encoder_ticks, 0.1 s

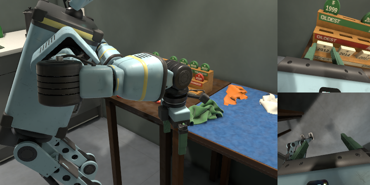R joints 62 105 -42 120 -81 80 -161, 336 -507 957, 0 0 -100, 0 -100 0, 110. L joints 93 64 -116 113 -16 -81 -55, 517 438 806, 82 48 -31, 50 -87 0, 47. Torso joints 413. Base. Camera 63 -1168 1442, 22 88 -42, 96 -26 -4
2753,3247,1575,3408,1122,2957,217,110,3111,2774,727,3335,1863,1121,1425,47,413,0,0,2048

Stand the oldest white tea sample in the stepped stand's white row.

2753,3247,1575,3408,1123,2958,217,110,3111,2773,728,3334,1864,1120,1424,62,412,0,0,2048
